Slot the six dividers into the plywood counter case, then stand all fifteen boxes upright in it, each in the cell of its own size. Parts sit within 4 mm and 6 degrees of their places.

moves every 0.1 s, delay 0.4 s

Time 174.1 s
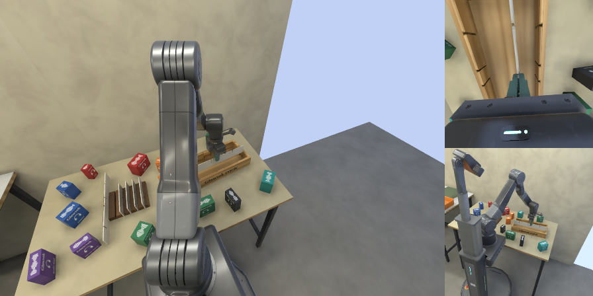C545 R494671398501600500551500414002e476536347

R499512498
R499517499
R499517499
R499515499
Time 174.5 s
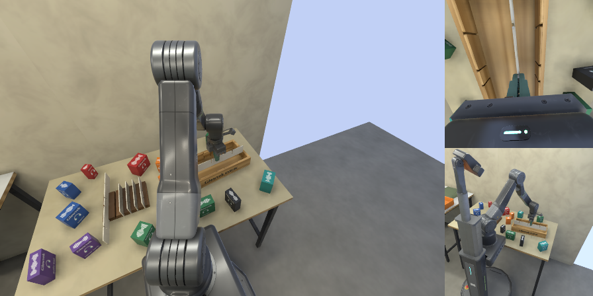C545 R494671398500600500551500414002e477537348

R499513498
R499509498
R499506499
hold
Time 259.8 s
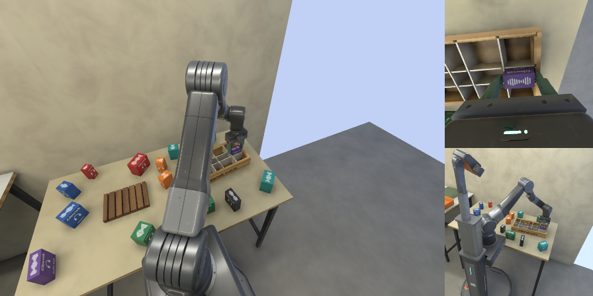C545 R519672418500600500586500552081e491548357

R454497543500474500500
R454499543501473500500
R457503540501475500500
R462507535500478500500
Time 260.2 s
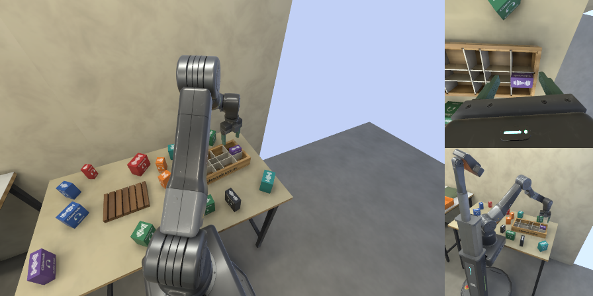C545 R508661429500600500573500569085e483549359

R473512525500486500500
R484514514501494501500
R493509504501498501500
hold
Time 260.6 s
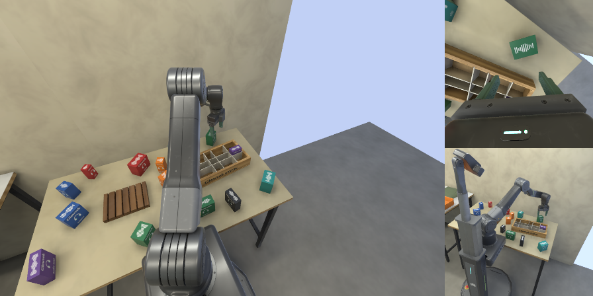C545 R489662447500600500541500591085e473562367

hold
R500499499
R500501500
R501509500
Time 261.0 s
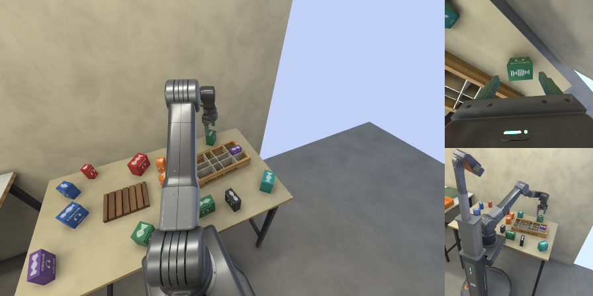C545 R483667453500600500532500595085e471567370

R501518501
R501523501
R500523499
R500513498
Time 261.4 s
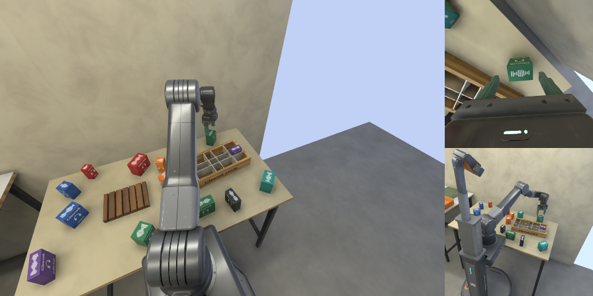C545 R483668453500600500532500595085e471568371

R499504498
hold
R499499499500500500475
hold
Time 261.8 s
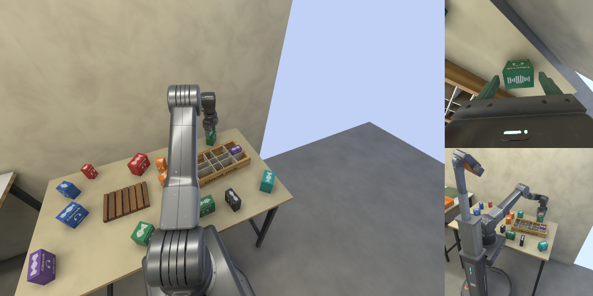C545 R483677453500600500532500595085e471573373

R500499499
hold
hold
hold
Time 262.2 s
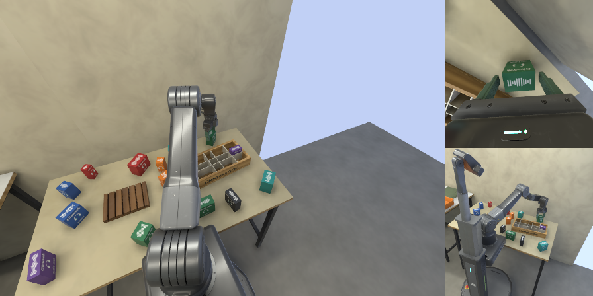C545 R483678454500600500532500595085e471574373

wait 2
R500488499
R500476499
R499461499
R501452497
R508447490500503500500
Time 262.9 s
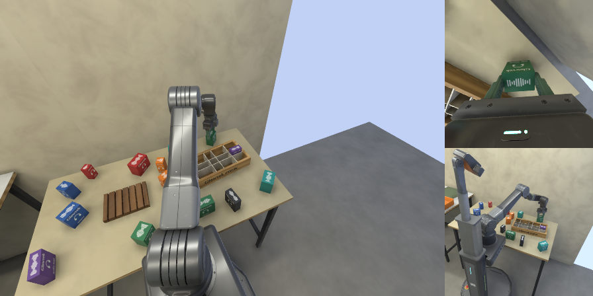C545 R483677454500600500532500595062e471573373

R518452480500507500500
R529468467500514500500
R538485458500520500500
R542496454500522500500
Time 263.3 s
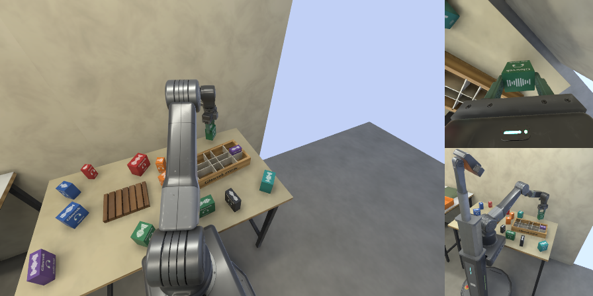C545 R484660453500600500533500594062e472562367

R542498453500523500500
R542499453500523500500
R542499454500522500500
R539502456499520500500
